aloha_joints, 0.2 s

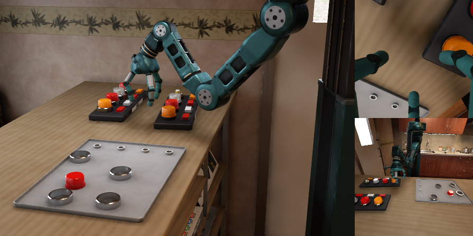R joints 38 35 106 18 -104 163, 475 -273 954, 0 -1 -100, -98 19 0, 83, tips 0 -49 152, 43 25 152, -43 25 152. Torso joints 626. Base. Camera 390 1317 1405, -1 -95 -31, -100 2 -1
[0.670, 0.615, 1.854, 0.306, -1.815, 2.838, 0.56, 0.000, -0.049, 0.152, 0.043, 0.025, 0.152, -0.043, 0.025, 0.152, 0.626, 0.000, 0.000, 0.000]

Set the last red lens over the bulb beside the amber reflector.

[0.560, 0.586, 1.898, 0.334, -1.832, 2.832, 0.56, 0.000, -0.049, 0.152, 0.043, 0.025, 0.152, -0.043, 0.025, 0.152, 0.626, 0.000, 0.000, 0.000]
